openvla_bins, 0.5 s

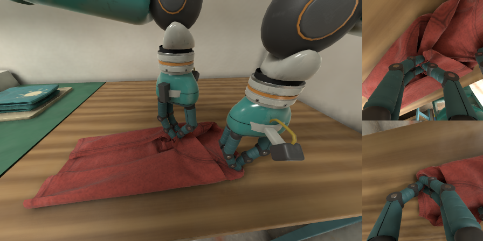R 121 86 260, 0 80 60, -100 -2 2, 0, tips 0 -7 146, 12 1 147, -12 4 148. L -9 28 299, 0 80 60, 82 35 -46, 0, tips 0 7 146, 12 -4 148, -12 -4 146. Base. Head 14 37. Camera 252, 0 -80 -61

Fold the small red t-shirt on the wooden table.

128 128 128 128 128 128 0 128 128 128 128 128 128 128 128 128 127 131 139 128 128 128 1 128 128 128 128 128 128 128 128 128 128 128 128 128 128
